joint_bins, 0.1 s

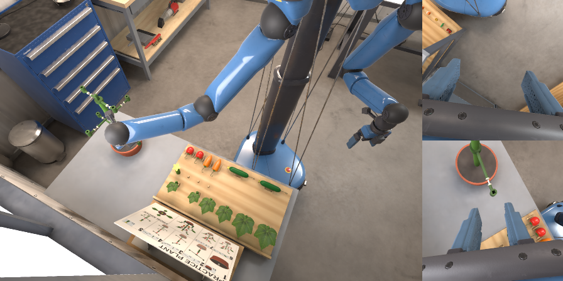R joints 67 38 71 -31 -109 -118, 193 -769 339, -47 -14 -87, -60 78 20, 37. L joints 0 -24 136 0 -112 0, 275 216 244, 0 0 -100, 0 100 0, 94. Torso joints 845. Base. Camera 703 -471 1158, -49 3 -87, 10 100 -2

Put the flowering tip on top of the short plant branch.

125 120 130 128 132 133 100 128 128 128 128 128 128 255 128 128 128 128
